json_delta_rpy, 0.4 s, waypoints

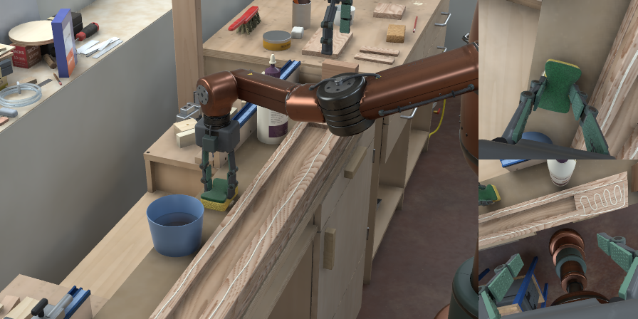R 510 -13 1258, 0 0 -100, 0 -100 0, 138. L 710 267 957, 0 -1 -100, -100 1 0, 48. Camera 1 1770 2021, 34 -79 -51, -92 -39 -2

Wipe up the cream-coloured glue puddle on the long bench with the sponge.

{"right": {"position": {"x": 0.5, "y": 0.3, "z": -0.1}}, "left": {"position": {"x": 0.0, "y": -9.6, "z": -2.7}, "rotation": {"roll": 0.0, "pitch": 0.1, "yaw": 0.2}, "grip": 0.34}}
